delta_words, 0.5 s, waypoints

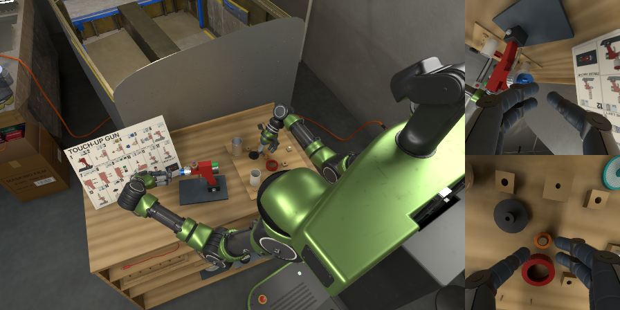R 157 1128 891, 0 100 1, 80 0 59, 32, tips 0 -25 145, 12 24 146, -12 24 147. L -282 991 669, 54 54 65, -84 25 49, 11, tips 0 15 146, 12 -13 146, -12 -13 147. Base. Camera 2066, -1 79 61, 100 1 0

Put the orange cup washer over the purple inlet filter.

R left 2 down 37 away 4 open 1t500500500i500500500m500499500 L right 0 open 1t500500500i500499500m500500500 B500500500
